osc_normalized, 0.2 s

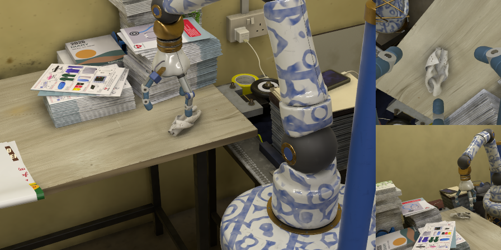R 432 -169 858, -1 0 -100, 86 -50 -1, 103, tips 0 -59 146, 52 30 147, -52 30 147. Camera -121 1049 1648, 33 -77 -54, -93 -37 -4

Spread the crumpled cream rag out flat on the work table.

[0.000, 0.000, 0.000, 0.000, 0.000, 0.000, 0.03, 0.000, 0.169, 0.000, -0.121, -0.070, 0.000, 0.121, -0.070, 0.000]
